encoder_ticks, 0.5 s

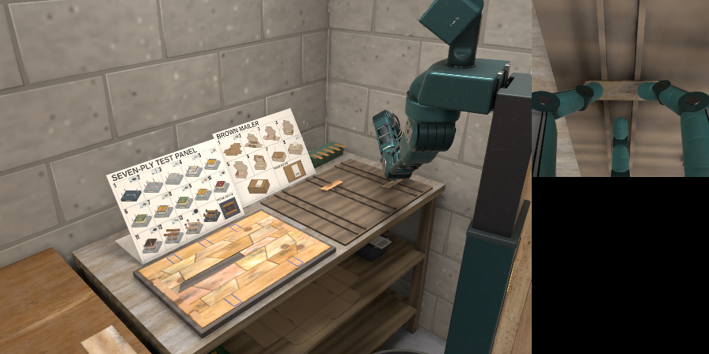R joints 58 45 68 -39 -98 -115, 311 -491 60, 0 0 -100, 68 73 0, 45, tips 0 -31 153, 26 15 152, -26 15 153. Torso joints 608. Base. Camera -203 1150 867, 51 -74 -44, -83 -56 -3
2702,2556,2817,1605,935,736,45,0,-31,153,26,15,152,-26,15,153,608,0,0,2048

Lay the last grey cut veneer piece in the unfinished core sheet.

2705,2537,2791,1609,968,764,45,0,-30,153,27,15,153,-26,15,153,608,0,0,2048
